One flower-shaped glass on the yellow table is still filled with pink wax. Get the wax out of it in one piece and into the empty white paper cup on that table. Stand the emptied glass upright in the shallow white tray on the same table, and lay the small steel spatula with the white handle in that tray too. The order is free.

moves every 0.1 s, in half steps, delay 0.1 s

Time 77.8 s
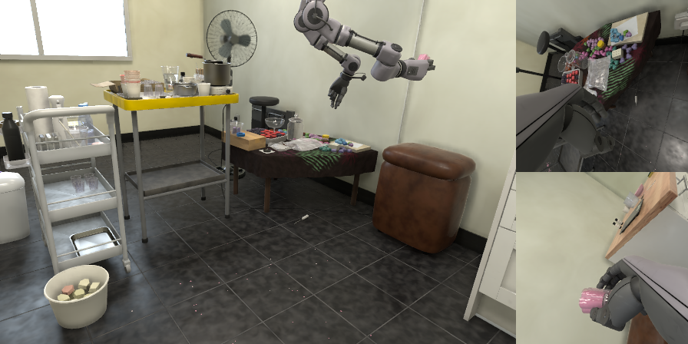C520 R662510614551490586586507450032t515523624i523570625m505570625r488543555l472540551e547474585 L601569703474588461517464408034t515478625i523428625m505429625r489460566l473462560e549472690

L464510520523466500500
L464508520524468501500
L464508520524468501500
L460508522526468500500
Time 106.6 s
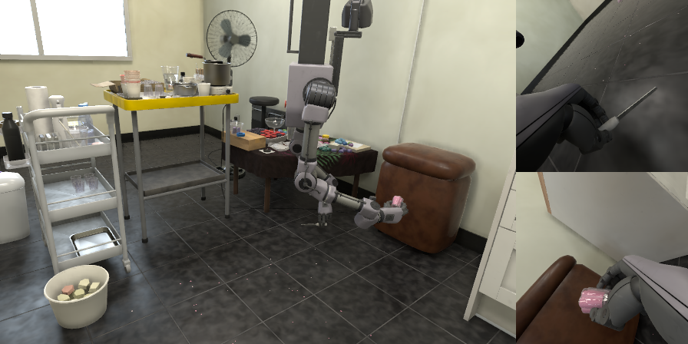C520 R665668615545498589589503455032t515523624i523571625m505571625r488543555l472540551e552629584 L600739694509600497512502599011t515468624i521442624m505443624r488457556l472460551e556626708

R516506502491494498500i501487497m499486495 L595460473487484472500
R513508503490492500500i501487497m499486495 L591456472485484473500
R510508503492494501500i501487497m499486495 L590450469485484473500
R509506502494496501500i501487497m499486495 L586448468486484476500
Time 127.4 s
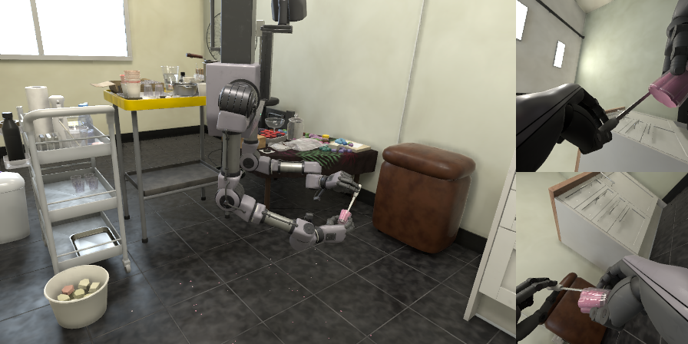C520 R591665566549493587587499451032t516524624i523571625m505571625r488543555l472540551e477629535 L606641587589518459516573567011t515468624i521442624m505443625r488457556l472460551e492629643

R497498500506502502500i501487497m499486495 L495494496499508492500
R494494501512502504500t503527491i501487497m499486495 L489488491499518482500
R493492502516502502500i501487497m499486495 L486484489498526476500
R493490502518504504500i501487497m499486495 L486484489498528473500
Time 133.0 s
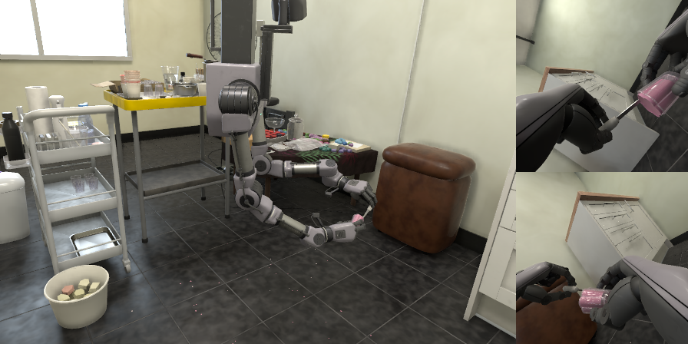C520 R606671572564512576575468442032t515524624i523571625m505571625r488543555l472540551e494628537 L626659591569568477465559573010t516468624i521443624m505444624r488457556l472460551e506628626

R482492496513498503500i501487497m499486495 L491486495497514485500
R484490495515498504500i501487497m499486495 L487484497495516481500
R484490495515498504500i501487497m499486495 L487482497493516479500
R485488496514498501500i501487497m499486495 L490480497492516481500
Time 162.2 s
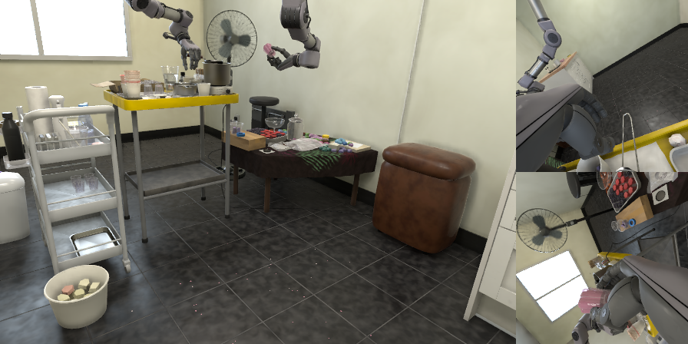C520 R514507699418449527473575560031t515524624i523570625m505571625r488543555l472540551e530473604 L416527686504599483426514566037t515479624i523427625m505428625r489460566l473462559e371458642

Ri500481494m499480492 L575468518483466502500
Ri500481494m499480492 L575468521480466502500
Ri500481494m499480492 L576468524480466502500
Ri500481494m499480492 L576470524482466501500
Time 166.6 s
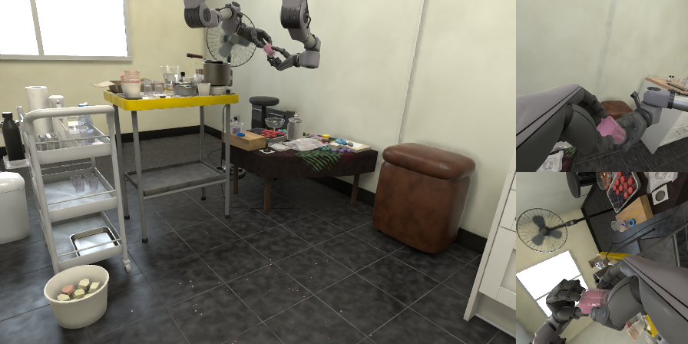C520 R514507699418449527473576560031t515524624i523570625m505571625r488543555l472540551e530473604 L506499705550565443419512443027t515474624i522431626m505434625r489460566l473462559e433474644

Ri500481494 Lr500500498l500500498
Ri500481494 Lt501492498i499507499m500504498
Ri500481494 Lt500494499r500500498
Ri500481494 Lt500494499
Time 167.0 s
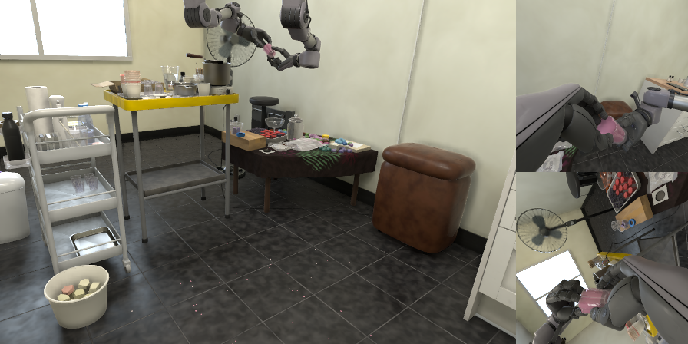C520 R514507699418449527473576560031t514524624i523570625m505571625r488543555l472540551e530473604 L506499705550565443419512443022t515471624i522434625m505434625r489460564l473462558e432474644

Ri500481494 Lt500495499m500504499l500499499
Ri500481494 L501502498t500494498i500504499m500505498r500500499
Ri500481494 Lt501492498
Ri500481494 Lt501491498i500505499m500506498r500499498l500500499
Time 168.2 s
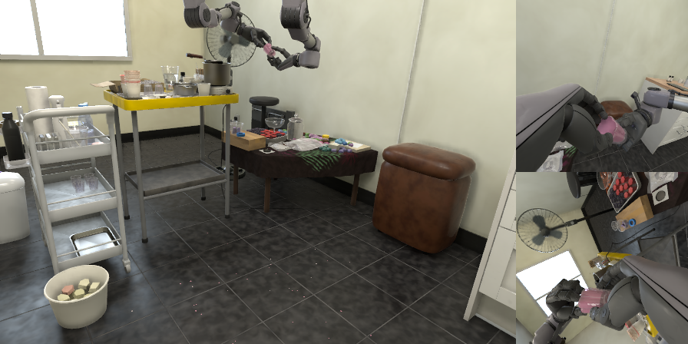C520 R514507699418449527473575560031t516524624i523570625m505571625r488543555l472540551e530472604 L505499705550565443419512443036t515478624i523427625m505427625r489460565l473463559e432473645

Ri500481494m499480492 L493492509t500503500m500498500
Ri500481494m499480492
Ri500481494m499480492 L499498502
Ri500481494m499480492
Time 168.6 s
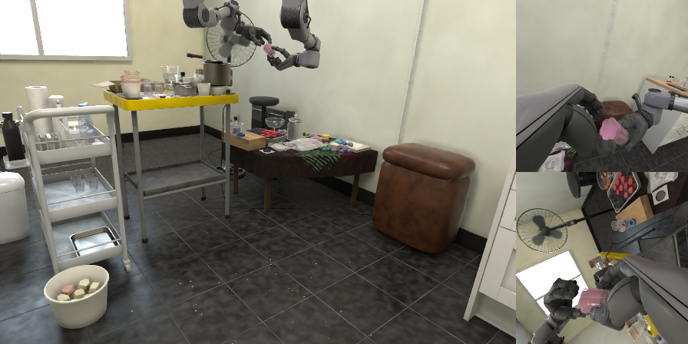C520 R514507699418449527473575560031t516524624i523570625m505571625r488543555l472540551e530473604 L504497707550565443419512443045t515483624i523423625m505423625r489460566l473463560e431473646

Ri500481494m499480492
Rt504538484i500481494 Lm500501500
Ri500481494 Lt500505501i501494502m500508497
Ri500481494 Lt499515501i501484502m500525482
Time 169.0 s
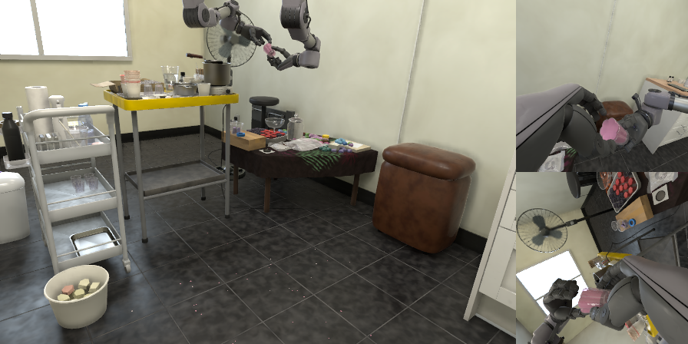C520 R514507699418449527473575560031t516524624i523570625m505571625r488543555l472540551e530473604 L504497707550565443419512443045t515483624i523423625m505423625r489460566l473463560e431473646

Ri500481494 Lt500524500i502479501m500529466
Ri500481494 Lt500524498i502479498m500523456
Ri500481494 Lm500510470
Ri500481494 Lm500503484
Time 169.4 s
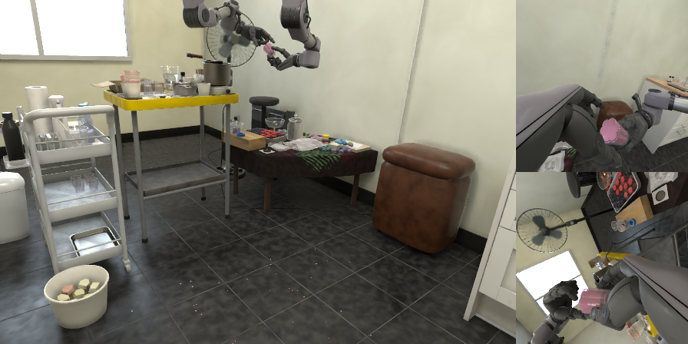C520 R514507699418449527473575560031t515524624i523570625m505571625r488543555l472540551e530473604 L504497707550565443419512443066t515508624i525399626m505455585r489460566l473463560e431473646

Ri500481494 Lm500501494
Ri500481494m499480491 Lm500500497
Ri500481494m499480491 Lt500498501i500503501
Ri500481494 Lt500495501i499506500
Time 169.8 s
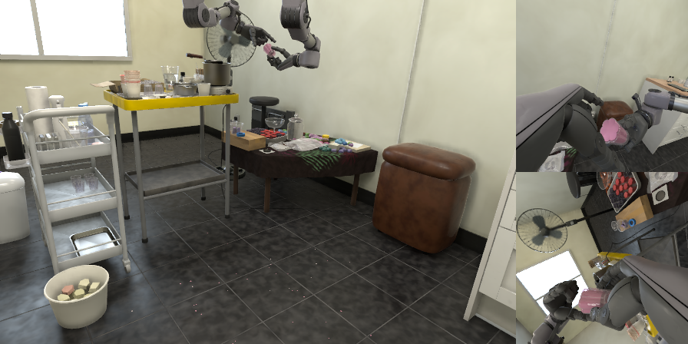C520 R514507699418449527473575560031t515524624i523570625m505571625r488543555l472540551e530473604 L504497707550565443419512443070t515512623i526397625m505457575r489460566l473463560e431473646

Ri500481495m499480492 Lt500491501i499509500
Ri500481495m499480492 Lt500489501i499510500
Ri500481494m499480492 Lt500489500i499510496
Ri500481494 Lt500493499i499510491
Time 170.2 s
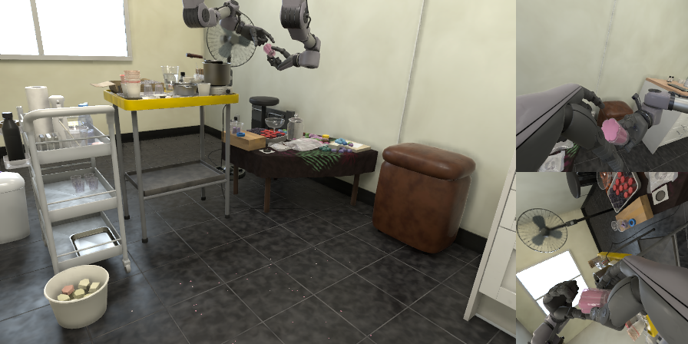C520 R514507699418449527473575560031t515524624i523570625m505571625r488543555l472540551e530473604 L504497707550565443419512443058t515504625i525407626m505457575r489460566l473463560e431473646

Ri500481494 Lt500496497i500510487
Ri500481494 Lt500494493i499509488
Ri500481494 Lt500492488i499509492
Ri500481494 Lt500490486i500504497
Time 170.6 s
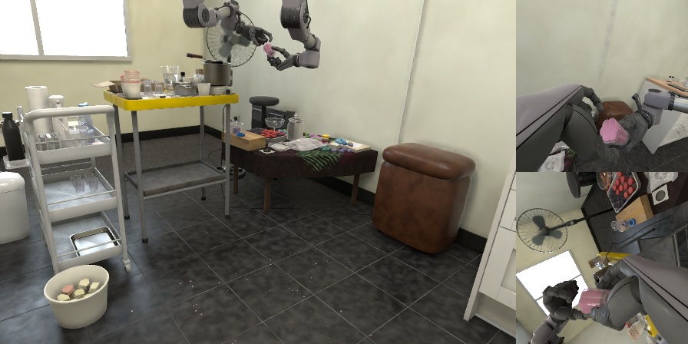C520 R514507699418449527473575560031t515524624i523570625m505571625r488543555l472540551e530473604 L504497707550565443419512443041t515494623i524421613m505457575r489460566l473463560e431473646

Ri500481494 Lt500490490i500503499
Ri500481494 Lt500496499i500502500
Ri500481494 Lt500494501i499510497m500500498r500500499l500500499
Ri500481494 Lt500501499i500502500m500500499r500501500l500500499
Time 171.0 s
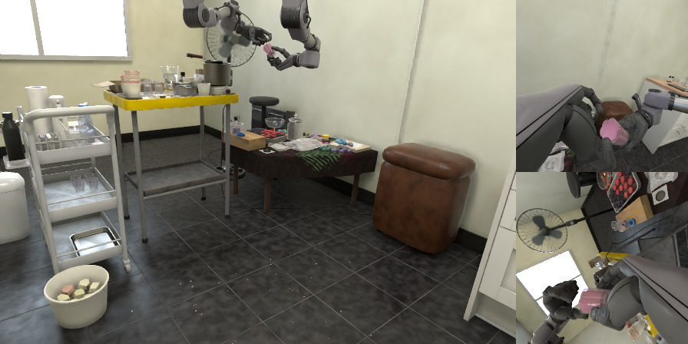C520 R514507699418449527473575560031t515524624i523570625m505571625r488543555l472540551e530473604 L504497707550565443419512443026t515483610i523426610m505457575r489460566l473463560e431473646

Ri500481494 Lt500499497r500501500l500499500
Ri500481494 Lm500500501r500500501l500500501
Ri500481494 Lt500498499
Ri500481494 Lt500497500
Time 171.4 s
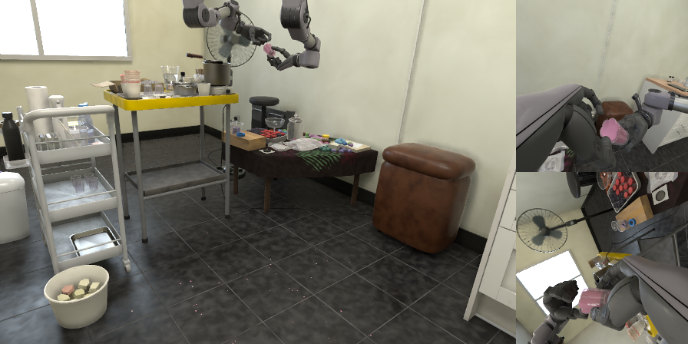C520 R514507699418449527473575560031t515524624i523570625m505571625r488543555l472540551e530473604 L504497707550565443419512443024t515481609i523428610m505457574r489460566l473462560e431473646

Ri500481494
Ri500481494
Ri500481494
Ri500481494
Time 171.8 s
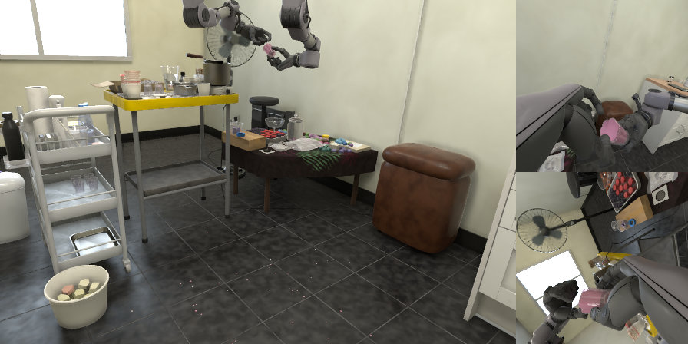C520 R514507699418449527473575560031t515524624i523570625m505571625r488543555l472540551e530473604 L504497707550565443419512443022t516479609i523428610m505457574r489460567l473462560e431473646

Ri500481494
Ri500481494
Ri500481494
Ri500481494
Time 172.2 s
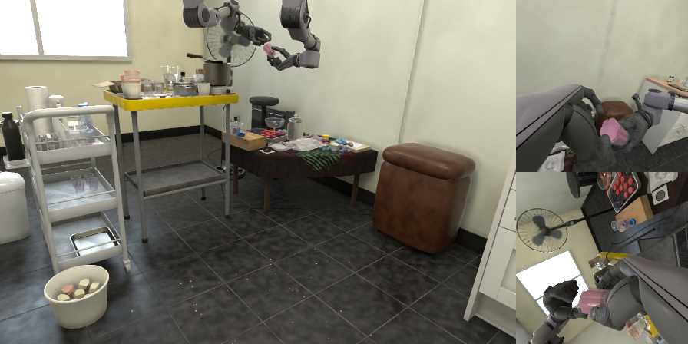C520 R514507699418449527473575560031t515524624i523570625m505571625r488543555l472540551e530473604 L504497707550565443419512443022t516479609i523428610m505457574r489460567l473462560e431473646

Ri500481494
Ri500481494
Ri500481494
Ri500481494
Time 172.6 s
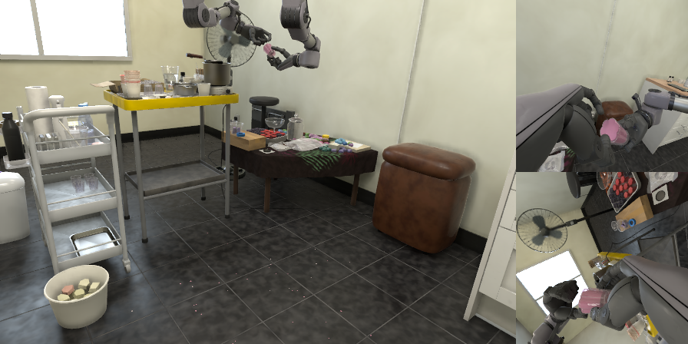C520 R514507699418449527473575560031t515524624i523570625m505571625r488543555l472540551e530473604 L504497707550565443419512443022t516479609i523428610m505457574r489460567l473462560e431473646

Ri500481494
Ri500481494
Ri500481494
Ri500481494
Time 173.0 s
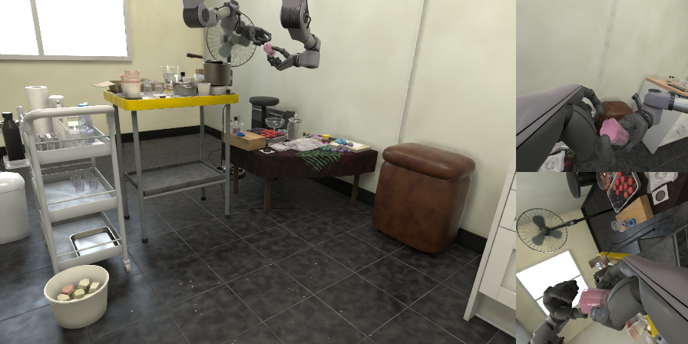C520 R514507699418449527473575560031t515524624i523570625m505571625r488543555l472540551e530473604 L504497707550565443419512443022t516479609i523428610m505457574r489460567l473462560e431473646

Ri500481494
Ri500481494
Ri500481494
Ri500481494
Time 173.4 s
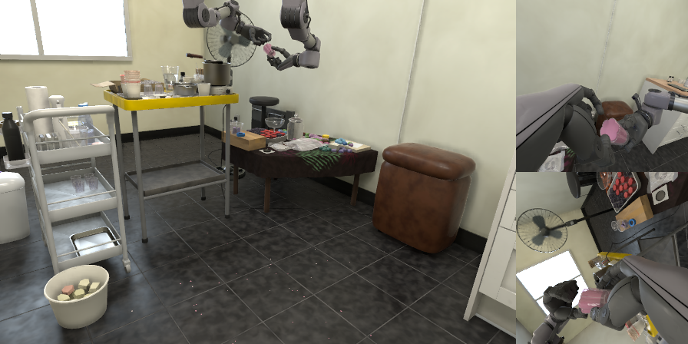C520 R514507699418449527473575560031t515524624i523570625m505571625r488543555l472540551e530473604 L504497707550565443419512443022t516479609i523428610m505457574r489460567l473462560e431473646

Ri500481494
Ri500481494 L501504498498498499500t500498500i500502500
Ri500481494 L508514496495498496500t500497499i500504499r500500499l500500499
Ri500481494 L513522493495498493500t500501500i500501500
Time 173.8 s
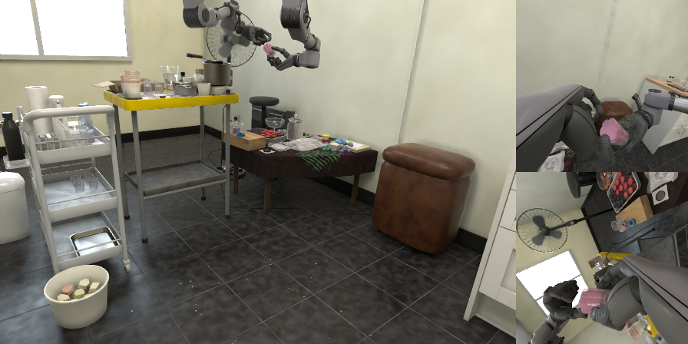C520 R514507699418449527473575560031t515524624i523570625m505571625r488543555l472540551e530473604 L504498707551564443419512442020t516478609i523429610m505457574r489460567l473462560e431473646

Ri500481494 L513520490t500500499i500502499
Ri500481494 L510514487t500494498i499507497m500500498r500500498l500500498
Ri500481494 L509512489t500499500i500500501m500499500r500500501l500500501
Ri500481494 L508508493i500498501m500500501r500500501l500500501
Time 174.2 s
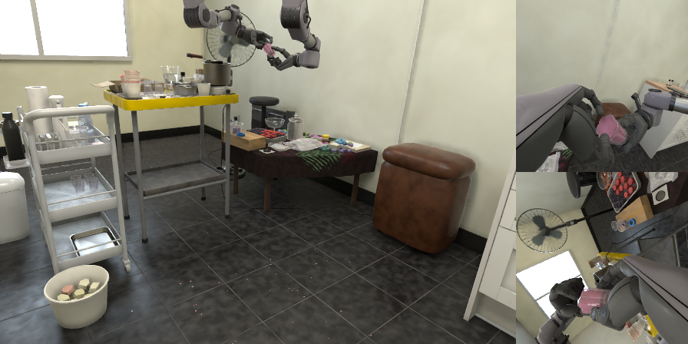C520 R514507699418449527473575560031t515524624i523570625m505571625r488543555l472540551e530473604 L507501705553562442420513441017t516477608i523433608m505457574r489460565l473462559e432474644

Ri500481494 L505506497m500500501
Ri500481494 L502504497
Ri500481494
Ri500481494 L501500498
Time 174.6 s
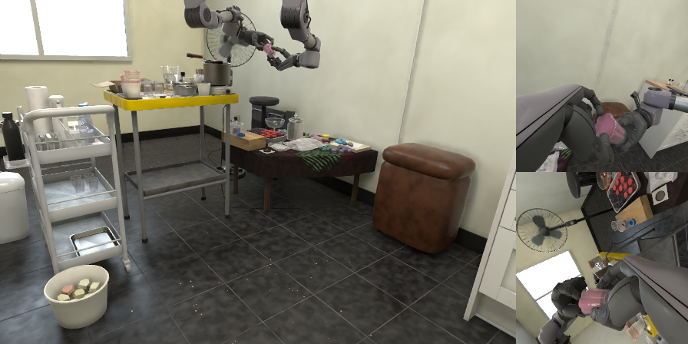C520 R514507699418449527473576560031t515524624i523570625m505571625r488543555l472540551e530473604 L508503704553562442420513441018t516476608i523431609m505456574r489460566l473462560e433474643

Ri500481494
Ri500481494 Lt500501501
Ri500481494 Lt500498501i500503500
Ri500481494 Lt500494501i500505500
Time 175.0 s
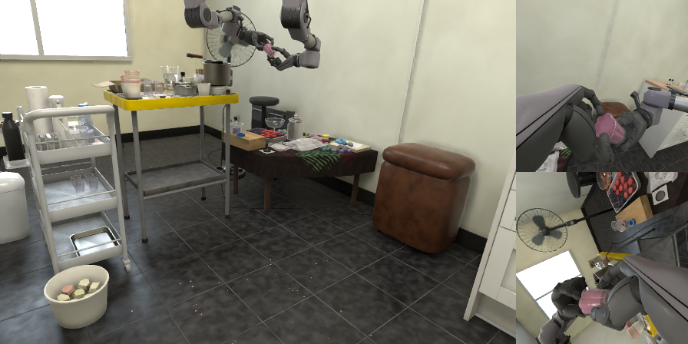C520 R514507699418449527473575560031t515524624i523570625m505571625r488543555l472540551e530472604 L508503704553562442420513441018t515476608i523431609m505456574r489460566l473462560e433474643

Ri500481494 Lt500491500
Ri500481494 Lt500492500i499505500
Ri500481494 Lt500499500i499505500
Ri500481494
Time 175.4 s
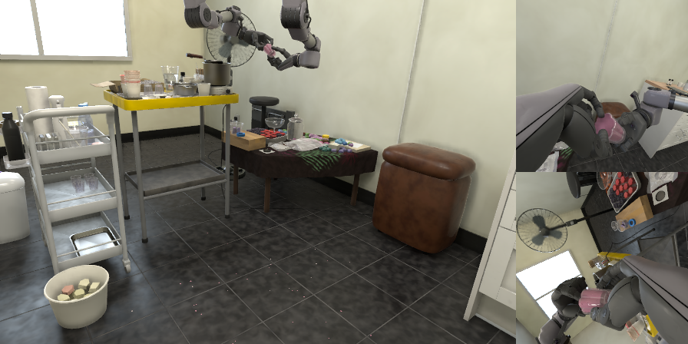C520 R514507699418449527473575560031t515524624i523570625m505571625r488543555l472540551e530472604 L508502704553562442420513441008t515469608i522436609m505456574r489460566l473462560e433474643

Ri500481494 Lt500501500i500503500
Rt506538484i500481494 Lt500499500
Ri500481494 Lt500497500
Ri500481494 Lt501497499i500504498m500500499r500500499l500500499
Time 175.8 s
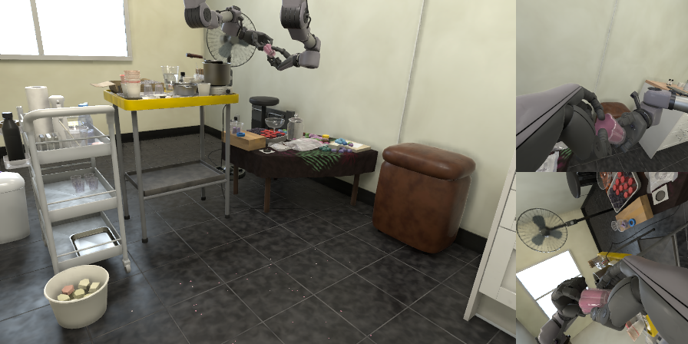C520 R514507699418449527473575560031t515524624i523570625m505571625r488543555l472540551e530473604 L508502704553562442420513441006t515469608i522440609m505456574r489460566l473462560e433474643

Ri500481494 Lt501491497i499510495m500500497r500500497l500500497
Ri500481494 Lt502488495i499512493
Ri500481494 Lt499502502i500496502m500500501r500500501l500500501
Ri500481494
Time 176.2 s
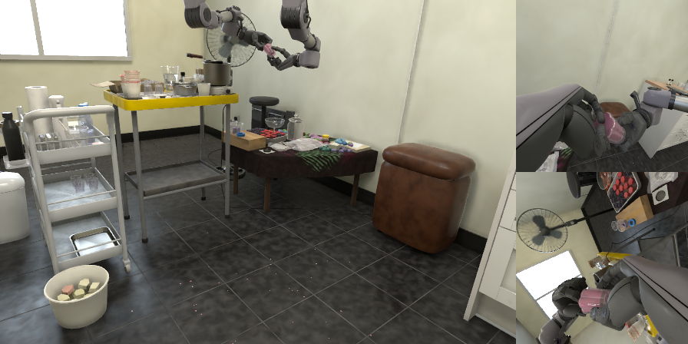C520 R514507699418449527473575560031t515524624i523570625m505571625r488543555l472540551e530472604 L508503703553562442420513441000t516461605i521449605m505456572r489460564l473462557e433474643

Ri500481494 Lt499506503
Ri500481494 Lt500504502
Ri500481494 Lt500503502
Ri500481494 Li500499501
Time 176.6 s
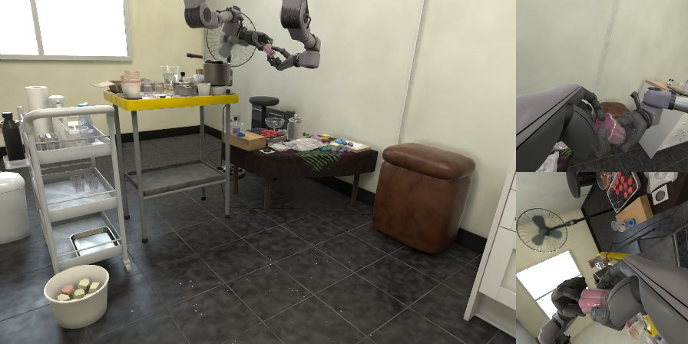C520 R514507699418449527473576560031t515524624i523570625m505571625r488543555l472540551e530473604 L508502704553562442420513441002t515465607i522441609m505456574r489460566l473462559e433474643

R500500500i500481494 L499500502t500505502i500497501
Ri500481494 L498500503t500510502i501494500
Ri500481494 L499500504t500514501i501491500
Ri500481494 L499500504t500515501i501492500
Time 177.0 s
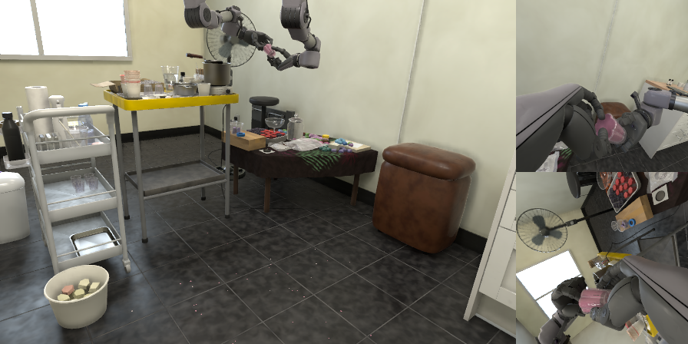C520 R514507699418449527473575560031t515524624i523570625m505571625r488543555l472540551e530473604 L507502704553562442420513441008t515470609i522438610m505456574r489460566l473462559e433474643

Ri500481494 L500500503t500511499
Ri500481494 Lt500501499
Ri500481494 Lt500495499
Ri500481494
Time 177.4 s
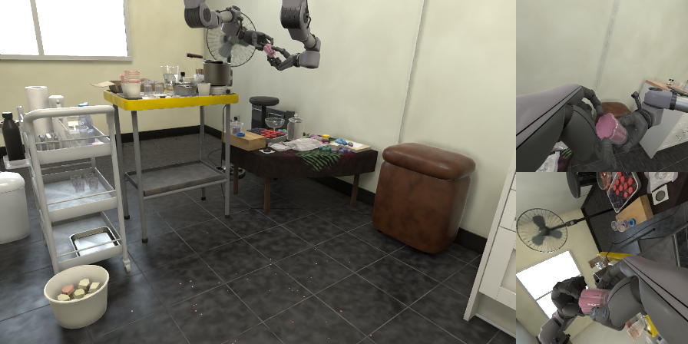C520 R514507699418449527473575560031t515524624i523570625m505571625r488543555l472540551e530473604 L507502705553562442420513441025t515483609i523430610m505456574r489460566l473462559e433473644

Ri500481494 L501502498
Ri500481494 L502504497t500498500
Ri500481494 L504506495
Ri500481494 L504504495
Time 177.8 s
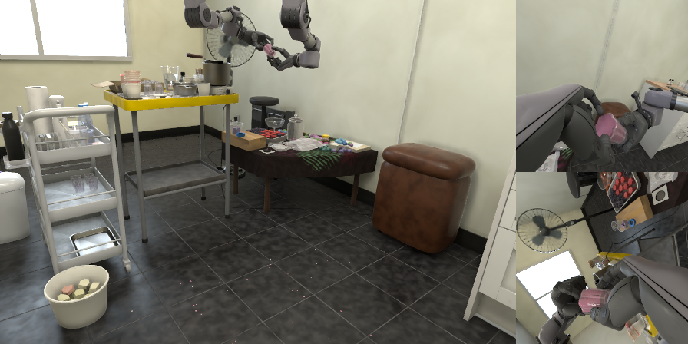C520 R514507699418449527473575560031t515524624i523570625m505571625r488543555l472540551e530473604 L508503704553562442420513441020t516478609i523430610m505456574r489460566l473462559e433473644

Ri500481494 L504504495
Ri500481494
Ri500481494
Ri500481494
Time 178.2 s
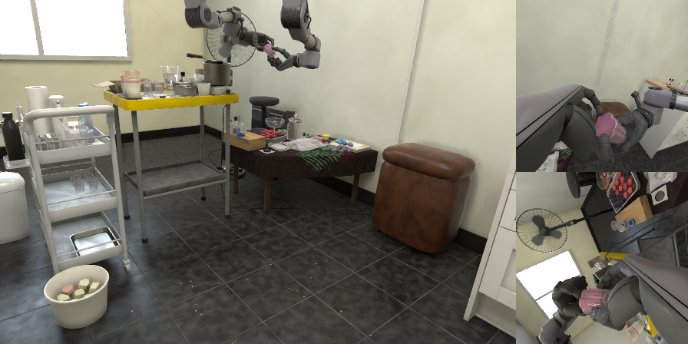C520 R514507698418449527473576560031t515524624i523570625m505571625r488543555l472540551e530473604 L508503704553562442420513441019t515477608i523430610m505456574r489460566l473462559e433473643

Ri500481494
Ri500481494 Lt500498500i500503500
Ri500481494 Lt500495500i499505500
Ri500481494 Lt500498501
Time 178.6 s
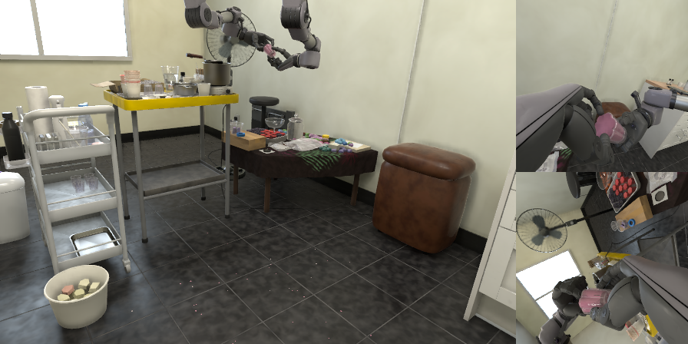C520 R514507698418449527473576560031t515524624i523570625m505571625r488543555l472540551e530473604 L508503704553562442420513441019t515477608i523431610m505456574r489460566l473462559e433473643

Ri500481494 Lt501499500i500503499
Ri500481494 Lt501496499i500504498m500500498r500500498l500500499
Ri500481494 Lt501495498i500505497m500500497r500500497l500500498
Ri500481494 Lt501494498m500500497
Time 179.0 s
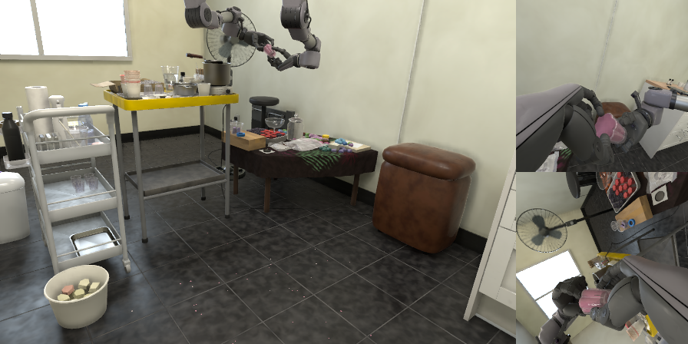C520 R514508698418449527473576560031t515524624i523570625m505571625r488543555l472540551e530473604 L508503704553562442420513441018t515477609i523432610m505456574r489460566l473462559e433473643

Ri500481494 Li500506498m500500497r500499498l500500498
Ri500481494
Ri500481494 Lt501493498i500507497m500500497r500499498l500500498
Ri500481494
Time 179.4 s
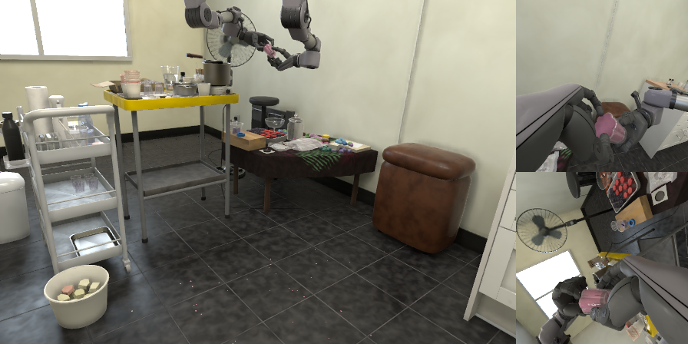C520 R514507698418449527473576560031t515524624i523570625m505571625r488543555l472540551e530473604 L508503704553562442420513441018t515477608i523432610m505456570r489459562l473462557e433473643

Ri500481494 Lt501491498i499509497m500500498r500500497l500499498
Ri500481494
Ri500481494 L500500500t501490497i499510496m500500498l500499498
Ri500481494 L499498502
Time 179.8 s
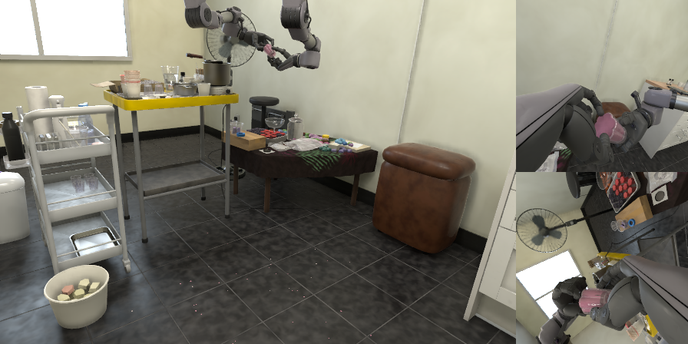C520 R514508698418449527473576560031t515524624i523570625m505571625r488543555l472540551e530473604 L508503704553562442420513441018t515477608i523432610m505456568r488459560l473462555e433473643

Ri500481494 L498498503t501488497i499511495r500499499l500499498
Ri500481494 L498498503
Ri500481494 L498496503t502487496i499513494m500499498r500499498
Ri500481494 L498496503
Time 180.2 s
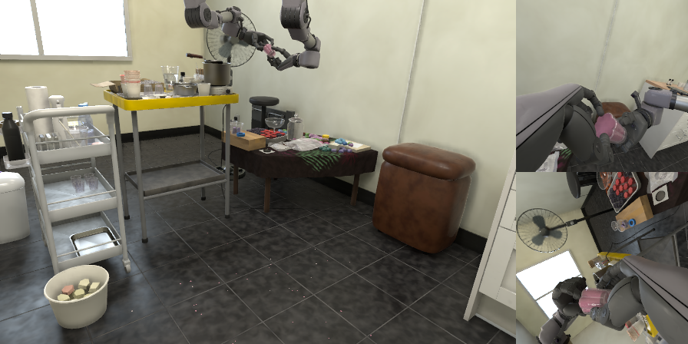C520 R514507699418449527473575560031t515524624i523570625m505571625r488543555l472540551e530473604 L508503704553562442420513441018t515477609i523432610m505456566r488458559l472461553e433473644

Ri500481494 L496496505t502486495i499514493m500499498l500500499
Ri500481494 L495494506
Ri500481494 L495494506m500500499r500499499l500499499
Ri500481494 L495494506
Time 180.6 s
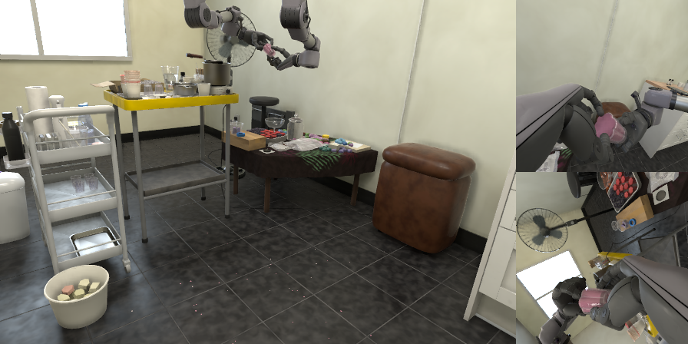C520 R513507699418449527473575560031t516524624i523570625m505571625r488543555l472540551e529473604 L507502704553562442420513441018t515476609i523432610m505455564r488458557l472461552e432473644

Ri500481494 L494492508
Rt504537484i500481494 L494492508
Ri500481494 L495492509
Ri500481494
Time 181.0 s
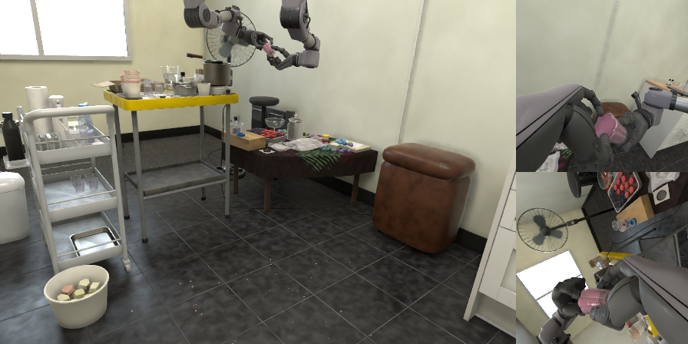C520 R513507699419449527473575560031t516524624i523570625m505571625r488543555l472540551e529473604 L507502705553562442420513441018t515476609i523432610m505455563r488457556l472460551e432473644

Ri500481494m499480491
Ri500481494m499480491 Lt501492498i500506499m500500499r500500499l500500499
Ri500481494m499480491
Ri500481494m499480491 Lt498510504i500494506m500501511r501503510l501503508
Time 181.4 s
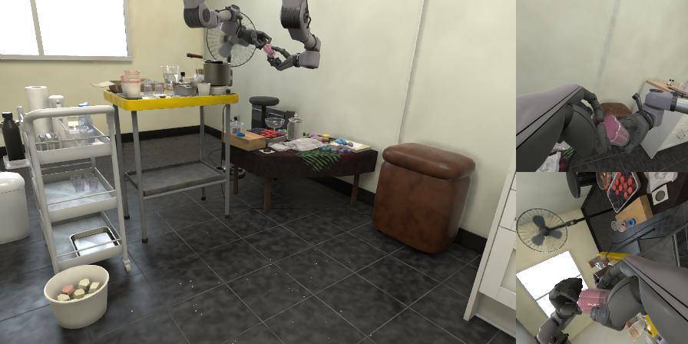C520 R514507699418449527473575560031t515524624i523570625m505571625r488543555l472540551e530473604 L506501706553562442420513441000t517462604i522446604m505455563r488457556l472460551e432473645

Ri500481495m499480492 Lt498513504i501486505m500501508r500502508l501502506
Ri500481495m499480492 Lt499516504i502484504m500500507
Ri500481495m499480492 Lt500511502i501487501m500500504r500500503l500500503
Ri500481494m499480491
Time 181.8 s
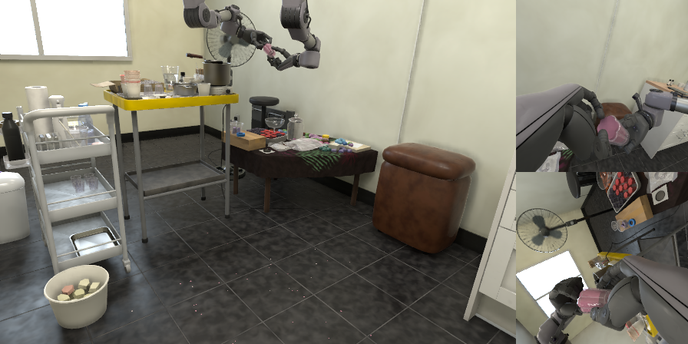C520 R514507699418449527473575560031t515524624i523570625m505571625r488543555l472540551e530473604 L506501706553562442420513441016t515475609i523433609m505456571r489459564l473462557e432473645

Ri500481494m499480491 Lt500503499r500501502
Ri500481494m499480491 Lt500501499
Ri500481494m499480491
Ri500481494m499480491 L501502498
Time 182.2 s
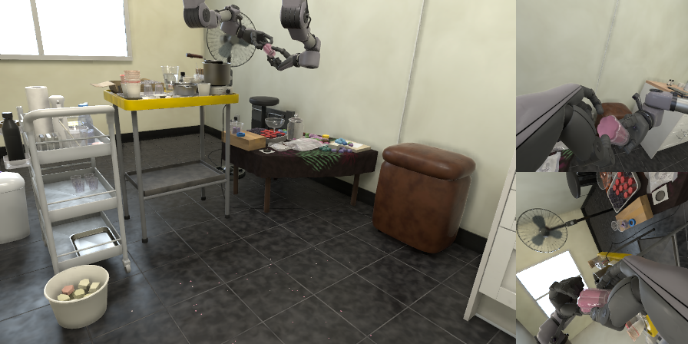C520 R514507699418449527473575560031t515524624i523570625m505571625r488543555l472540551e530473604 L506501706553562442420513441022t516479608i523428609m505457574r489460566l473462559e432473645

Ri500481494
Ri500481495m499480492 L501502498
Ri500481495m499480492 L501502498
Ri500481494
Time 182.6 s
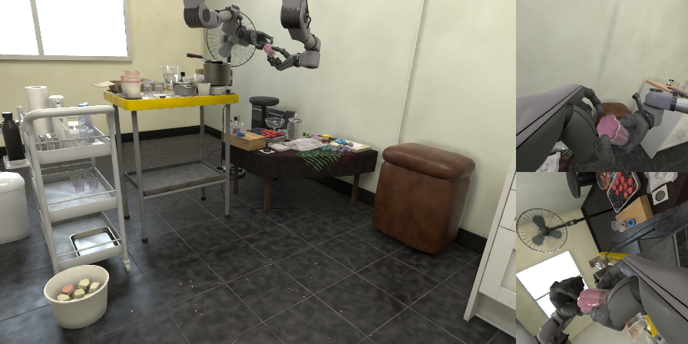C520 R514507699418449527473575560031t515524624i523570625m505571625r488543555l472540551e530473604 L507501706553562442420513441022t516479608i523428609m505457574r489460566l473462559e432473645

Ri500481494m499480491 L502502497
Ri500481494m499480491 L502502497
Ri500481494m499480491 L504504495
Ri500481494m499480491 L504504495
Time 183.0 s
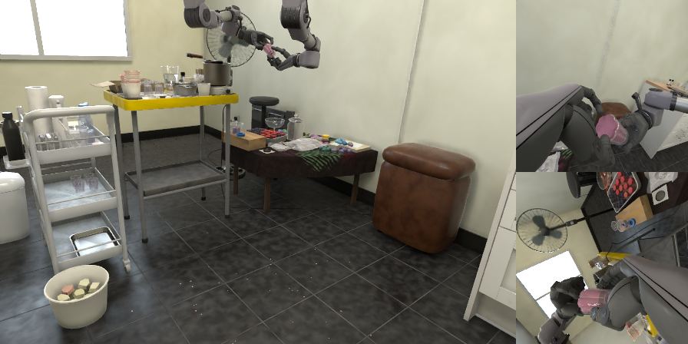C520 R514507699418449527473575560031t515524624i523570625m505571625r488543555l472540551e530473604 L507502705553562442420513441022t515479608i523428609m505457574r489460566l473462559e432473644

Ri500481494 L504504495
Ri500481494 L502504497
Ri500481494 L504504498
Ri500481495m499480492
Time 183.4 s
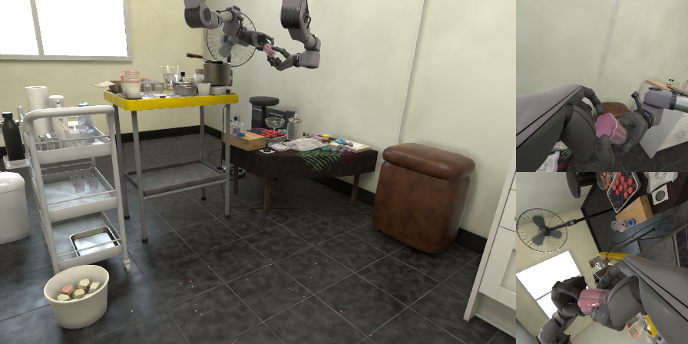C520 R514507699418449527473575560031t515524624i523570625m505571625r488543555l472540551e530473604 L508503704553562442420513441022t516479608i523428609m505457574r489460566l473462559e433473644

Ri500481495m499480492
Ri500481494
Ri500481494m499480492
Ri500481494 Lt500497500i500503500
